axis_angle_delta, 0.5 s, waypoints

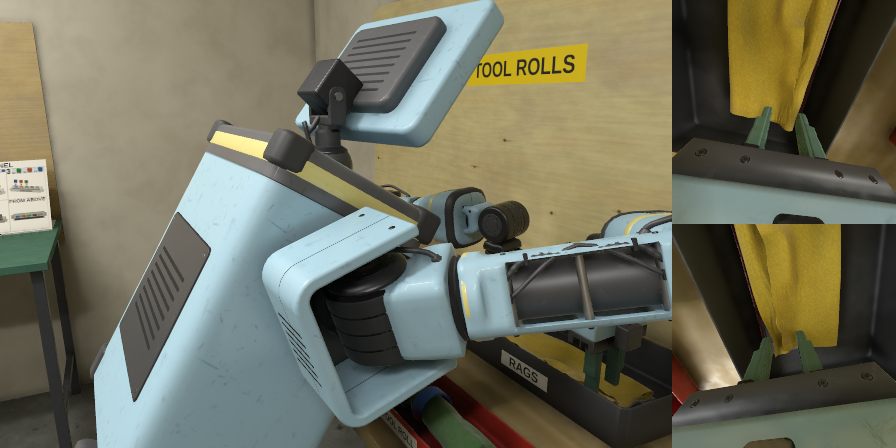R 500 -206 54, 6 6 -100, 100 -2 6, 33. L 508 17 54, 5 -4 -100, -100 4 -5, 34. Base. Camera -189 -721 501, 41 88 -24, 91 -42 -2

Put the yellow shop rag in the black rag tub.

right position: 0.4 0.0 2.0
left position: 0.4 0.0 2.0; rotation: -0.28 -0.96 -0.06 1.1
base: 0.0 0.0 0.0
